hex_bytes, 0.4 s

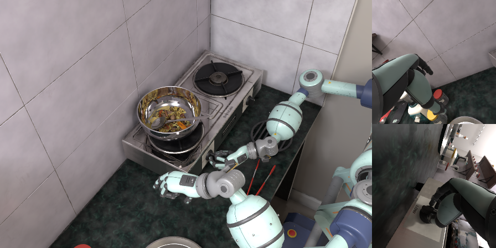R 73 1291 964, -80 31 52, -55 0 -84, 18, tips 15 32 123, 23 65 125, 6 65 124, -10 40 66. L -73 996 618, -35 93 11, 89 36 -27, 57, tips 15 3 124, 15 -96 126, 6 -44 74, -10 -40 66. Camera 1382, -2 75 66, 100 3 0

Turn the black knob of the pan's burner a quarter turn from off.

7E6804879800800800BF27F478B81B7FE82A80680082580380080081280080080080080080067F800800800800800800800800800800800800
